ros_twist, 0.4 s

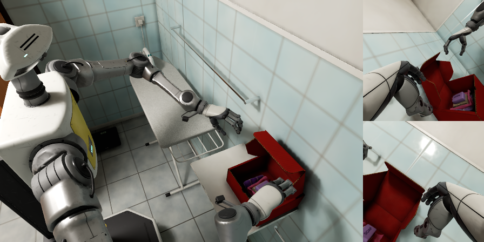R 661 -381 272, 67 10 -74, 73 10 67, 65, tips 12 10 134, 25 92 135, 7 92 135, -11 92 132. L 682 -62 259, 39 -51 -77, -47 61 -64, 64, tips 12 -11 134, 25 -91 136, 7 -91 135, -11 -92 131. Base. Camera 262 -620 999, 24 67 -70, 92 -39 -6

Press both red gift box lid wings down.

right_twist: {linear: {x: 0.073, y: -0.057, z: 0.005}, angular: {x: -0.03, y: 0.05, z: 0.23}}
right_gripper: {position: 0.066}
right_thumb: {thumb_x: 0.000, thumb_y: 0.000, thumb_z: 0.000}
right_index: {index_x: 0.000, index_y: 0.000, index_z: 0.000}
right_middle: {middle_x: 0.000, middle_y: 0.000, middle_z: 0.000}
right_ring: {ring_x: 0.000, ring_y: 0.000, ring_z: 0.000}
left_twist: {linear: {x: 0.073, y: -0.019, z: 0.006}, angular: {x: 0.01, y: 0.00, z: 0.18}}
left_gripper: {position: 0.064}
left_thumb: {thumb_x: 0.000, thumb_y: 0.000, thumb_z: 0.000}
left_index: {index_x: 0.000, index_y: 0.000, index_z: 0.000}
left_middle: {middle_x: 0.000, middle_y: 0.000, middle_z: 0.000}
left_ring: {ring_x: 0.000, ring_y: 0.000, ring_z: 0.000}
cmd_vel: {linear: {x: 0.000, y: 0.000}, angular: {z: 0.000}}
